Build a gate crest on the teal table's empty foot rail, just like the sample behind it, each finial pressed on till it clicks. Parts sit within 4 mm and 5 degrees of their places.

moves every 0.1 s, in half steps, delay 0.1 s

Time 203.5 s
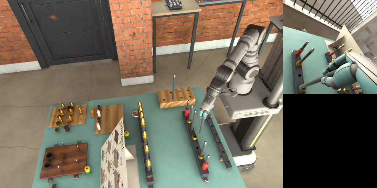C546 R559702402500600499429500430004t513529605i520545605m506547605e622647484

R486536454
R491530477500496500500
R495518491
hold
hold
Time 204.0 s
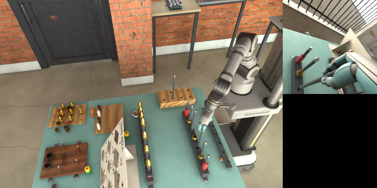C546 R557708393500600499432499427004t513529605i520545605m506547605e616650479

R500498502498500502500
hold
hold
hold
hold
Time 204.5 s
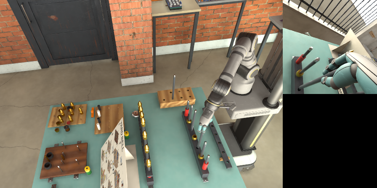C546 R557709393499600498432498427004t513529605i520545605m506547605e617649479

hold
R499496504
R499496506
hold
hold
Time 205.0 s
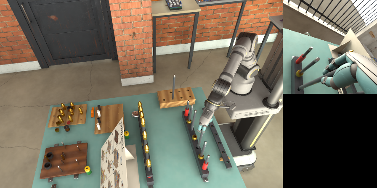C546 R557708393499600498432498427004t513529605i520545605m506547605e617649480

hold
R498504502
R496510501
R495516503
R495516503
R497514504
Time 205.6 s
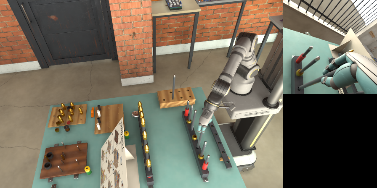C546 R556710394499600498432498427004t513529605i520545605m506547605e616650479

R500512502
R500508502
hold
hold
hold
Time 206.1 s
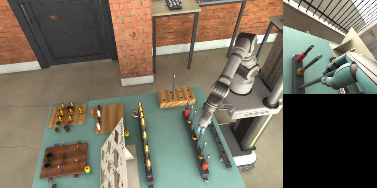C546 R556713394499600498432498427004t513529605i520545605m506547605e616650479

R500504502
R500514500
R500530500
R500542498
R500542498
R500532498
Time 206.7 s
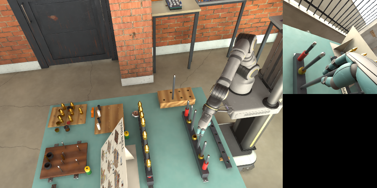C546 R556718393499600499432498427004t513529605i520545605m506547605e615651478

R500518500
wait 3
Rt500505499i499498500m500497499
Rt500501500i500499500m500499500
Rt500499500i500501500m500501500
R500500502t500498500i500502500m500502500
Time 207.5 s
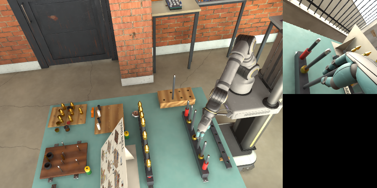C546 R557721393499600498432498427008t513527605i520547606m506549606e614651477

Rt500498500i500503500m500502500
Rt500497500i500503500m500503500
Rt500493500i500510500m500508500
Rt500488500i500515500m500513500
Rt500488500i500515500m499514500
hold
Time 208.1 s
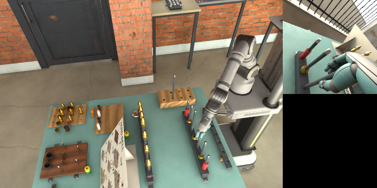C546 R557721393499600498432498427032t513517605i520561606m506561606e614651477

Rt500496499
hold
hold
hold
R500490502
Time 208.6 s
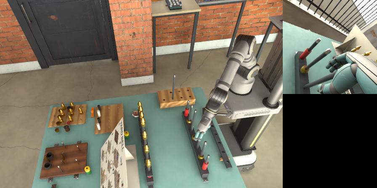C546 R557721393499600498432498427040t513513604i520566606m505566606e614651477

R498474502
R498444502
R499412504
R505394507500504498500
R512396512500508498500
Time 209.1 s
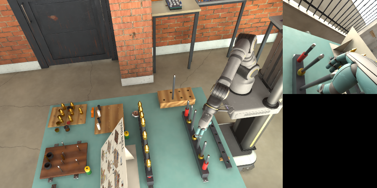C546 R557709393499600498432498427041t513513604i520566606m505566606e616650479

R523418521500516498500
R536442531500524500500
R547466541502534500500
R558480548502540500500
R562502551502542498500
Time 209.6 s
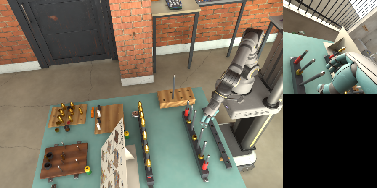C546 R564697399499600499419499441041t513513604i520566606m505566606e626645483

R562526551500542498500
R556560546500538498500
R549590541502534500500
R543614536502530498500
R540628534502528498500
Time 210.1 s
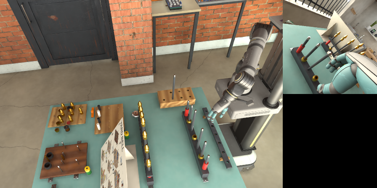C546 R576710408499600500407499464041t513513604i520566606m505566606e635643488

R540632534500528498500
R538634533500526500500
R536624531500526500500
R531608526500522500500
R523582521500518498500
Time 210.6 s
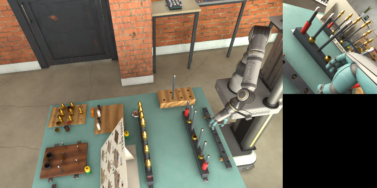C546 R584737415500600500402500482041t513513604i520566606m505566606e631645482

R516558514500512498500
R509534509
R503516505498504500500
hold
hold
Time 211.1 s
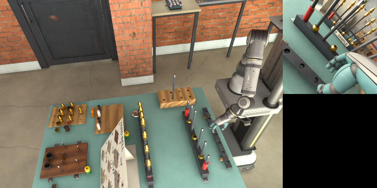C546 R586745416500600500401500488041t513513604i520566606m505566606e628646479

R500498502500500500500
hold
R500504502
R498514502
R498534500
R498554500
R498562500
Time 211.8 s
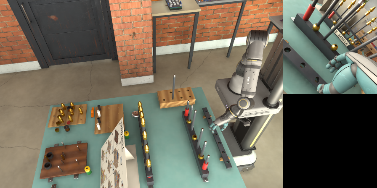C546 R587748416500600500401500488041t513513604i520566606m505566606e626647476

R498554502
R498536502
R500518502
hold
hold
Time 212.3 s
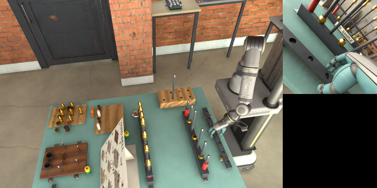C546 R586757416500600500401500488041t513513604i520566606m505566606e623650472

hold
Rt500505501i498494500m498494500
Rt501511501i498495501m498494501
Rt501511500i499495500m499494500
Rt501508500i499493500m500493500
Ri499492499m500493499
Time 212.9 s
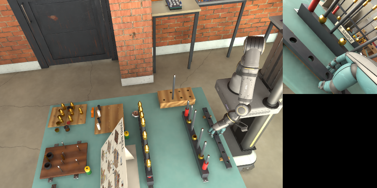C546 R586757416500600500401500488025t514522605i518560606m503560606e623650472

Rt500505499i499493499m500493499
Rt501508498i500492498m500492498
Rm500492498
Rt500510498i500493499m500492498
Rt500513498
Rt500515497
Rt500516497
hold
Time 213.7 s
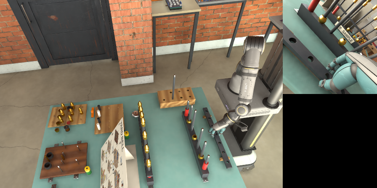C546 R586757416500600500401500488022t513521606i518556607m503556607e623650472

Rt499502499i500495499m500494498
Rt500501500i500498500m500498500
Rt500500499i500501500m500501500
Rt500499500i500502500
Ri500502500m500502500
Rt500498500i499502500m500502500
Rt500495499i500505499m500505499
Rt500492499i501508499m501509499
Rt500488499i501510499m502510499
Rt500486499i501514499m502512499
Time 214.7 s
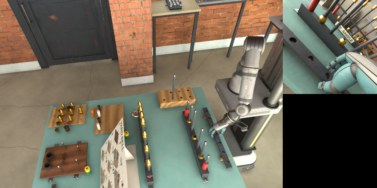C546 R587757416500600500401500488037t513514605i519564606m503565606e623650472

Rt500486500i501514500m501514500
Rt500486500i501517499m501518500
Rt500489500i501514499m500515500
Rt500491499m500509499
Rt500494498m500504499
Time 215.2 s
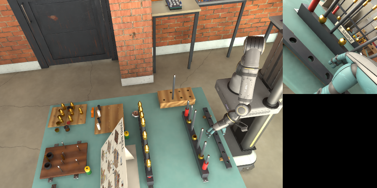C546 R586757416500600500401500488081t513494605i520588605m505587606e623650472

Rt500497499
hold
hold
R498492502
R498482502
R498460502
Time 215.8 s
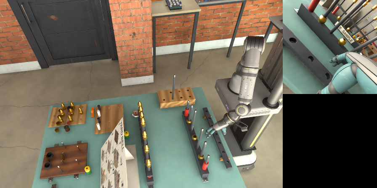C546 R586756416500600500401500488081t513490603i520589604m505590605e623650472

R500440502
R500412500
R500390500
R498374502
R498368502
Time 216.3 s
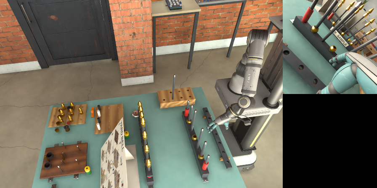C546 R586738416500600500401500488081t513490603i520589604m505590605e631645482

R496370501
R492374499
R478388495
R461400491
R435418485
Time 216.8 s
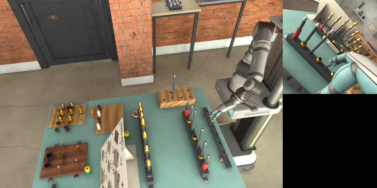C546 R584713415500600500401500488081t513490603i520589604m505590605e639643490

R414430480
R399442474
R391450471
R397464474
R410478477
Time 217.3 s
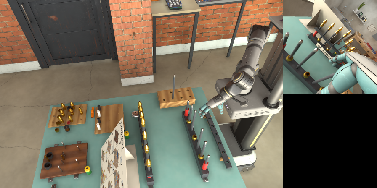C546 R564700410501600500401501488081t513490603i520589604m505590605e629645483

R431496484
R453506491
R474514496
R488516498
hold
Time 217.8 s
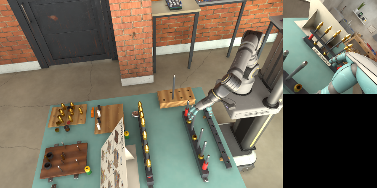C546 R555701407500600500401501488081t513490603i520589604m505590605e622647479

hold
R500502502
hold
hold
hold
